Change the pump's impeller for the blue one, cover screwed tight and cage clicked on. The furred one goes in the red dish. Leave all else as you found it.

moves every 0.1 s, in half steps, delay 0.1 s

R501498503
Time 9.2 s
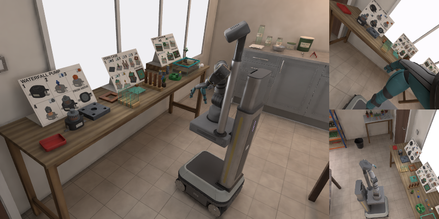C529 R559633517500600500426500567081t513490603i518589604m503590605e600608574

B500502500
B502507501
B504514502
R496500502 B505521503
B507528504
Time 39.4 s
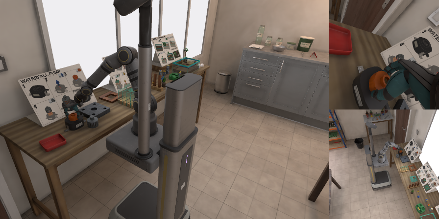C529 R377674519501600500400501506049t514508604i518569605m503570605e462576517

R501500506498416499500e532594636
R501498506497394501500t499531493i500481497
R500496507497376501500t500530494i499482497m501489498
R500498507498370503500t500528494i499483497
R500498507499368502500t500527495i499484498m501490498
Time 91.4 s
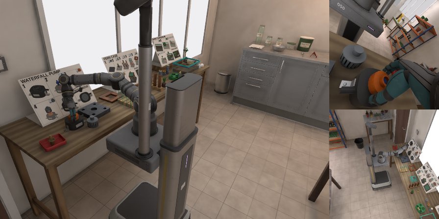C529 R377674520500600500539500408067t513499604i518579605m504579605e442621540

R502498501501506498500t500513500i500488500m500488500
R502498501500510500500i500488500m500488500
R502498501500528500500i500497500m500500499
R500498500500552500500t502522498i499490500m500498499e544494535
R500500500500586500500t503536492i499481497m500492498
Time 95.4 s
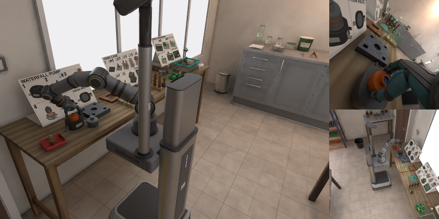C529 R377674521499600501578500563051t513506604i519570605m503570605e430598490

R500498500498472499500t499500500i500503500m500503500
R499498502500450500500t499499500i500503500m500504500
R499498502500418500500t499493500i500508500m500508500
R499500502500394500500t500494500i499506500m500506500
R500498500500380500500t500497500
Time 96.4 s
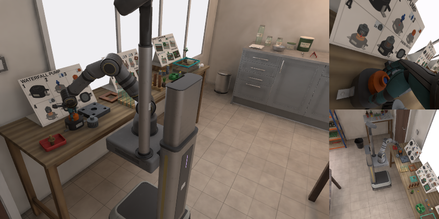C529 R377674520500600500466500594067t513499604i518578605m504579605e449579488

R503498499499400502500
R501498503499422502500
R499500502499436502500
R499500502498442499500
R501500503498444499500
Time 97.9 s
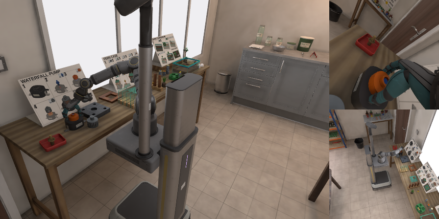C529 R377674520500600500423500436067t513499604i518579605m504579605e469602548

R503504499499378497500
R503504499499384497500
R503504499499406497500
R503502499499432497500
R504502498501462498500
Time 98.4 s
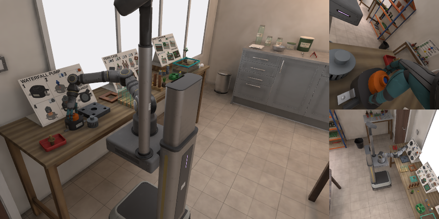C529 R377674520499600499502499400067t513499604i518579605m504579605e452619547

hold
hold
hold
R500500500501500498500
hold
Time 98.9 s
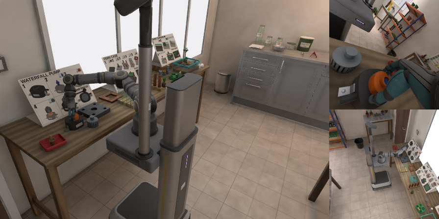C529 R378674520500600500519500402067t513499604i518579605m504579605e447620544

hold
R501498503500502500500t500503500i500498500m500498500
R501498503500504500500t500508500i500493500m500492500
R499498502500506500500t500512500i500489500m500488500
R500500500500510500500t500508500i500494500m500493500
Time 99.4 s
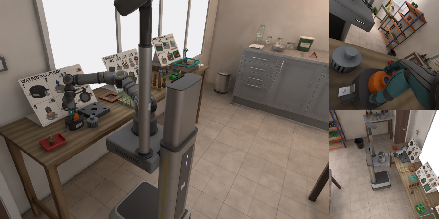C529 R377674520501600500518500402057t513504604i517574605m504574605e447620544

R500500500500528500500t500509500i500496500m500499500
R500498500502550501500t501523497i500488499m500495499e546490529
R500498500502580501500t502537492i499479497m500490498
R498498499499602502500t503537490i499478496m500488497
R498498499499618502500t503539489i499475495m500485497
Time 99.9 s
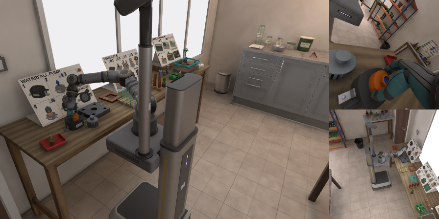C529 R377674520501600501490501401050t513508605i518570605m504571605e454618548

R498498499499622502500i499474494
R497500498499624502500i499475495
R496500500499622502500t502536490i499477496m501487498
R497502501499616502500t501532492i499480497m501489498
R499504502500608500500t501528494i499483497m500490498
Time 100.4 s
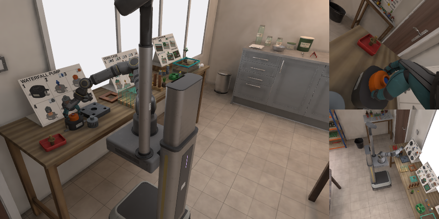C529 R377674520501600501414501448049t513509605i518570605m503570605e469596545

R498502503500594500500t502526495i499485498
R498500503499578502500t502524496m500491499
R498500503501564503500t502523496i499485498e466462371
R498500503502556501500
R498500503501558498500t502526495i499483498m501490498
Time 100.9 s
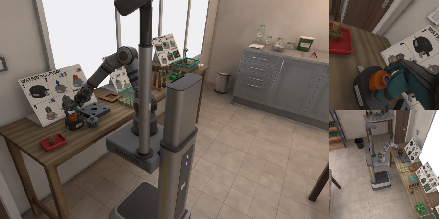C529 R377675520500600499402500520050t513509605i518570605m503571605e460574507

R500498504501568498500t502529494i499481497m501488498e475500408
R498498506503578499500t502531493i499480497
R498498506503590499500i499479497m500487498
R498498506503604499500
R498500506503616499500m500488498
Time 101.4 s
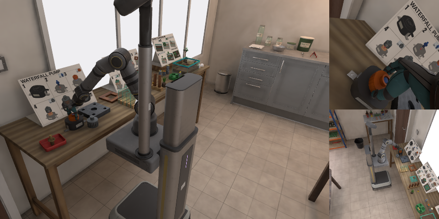C529 R377674520500600499423501564049t514509605i518570605m504570605e455575493

R501500506503622499500i499481497m500489498
R501500506503622499500t501530493i499483497m500491498
R501498506501622498500t500529494i499484497
R502500504500614500500t500528495i499485498
R505500503500594500500t501528495m501492498
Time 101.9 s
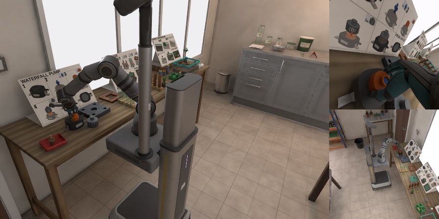C529 R376674520499600500505500600049t513507605i518569605m503569605e443584486

R505498503500576500500t503527495i499486498
R505498503499564497500t505527495
R506498502499560497500t506527495
R506498502499560497500
R507498500498554499500t512527495m498490498
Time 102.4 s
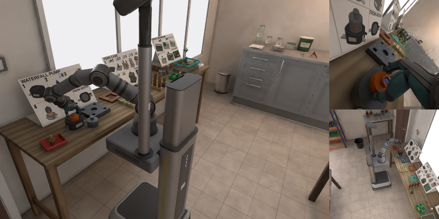C529 R376675521499600500561500579049t506508604i520568605m505571605e433594487

R507498500498536499500t516527496
Rt519526496
Rt520525496i496487498m499492499
Rt520524496
hold
Rt512515499i498492499m499496499
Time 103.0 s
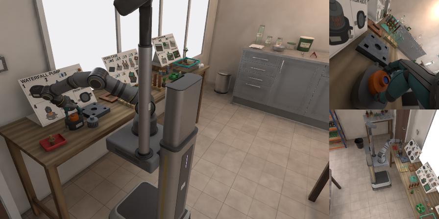C529 R377675520500600500577500564049t504508604i520569605m504569605e430599489

Rt502503500i500499500m500499500
R500496504t499500500i500501500m500501500
Rt500499500i500501500m500502500
Rt501499500i500502500m500503500
Rt501499500i500503500m500503500
R502494501500496500500t504493500i500507500m500507500
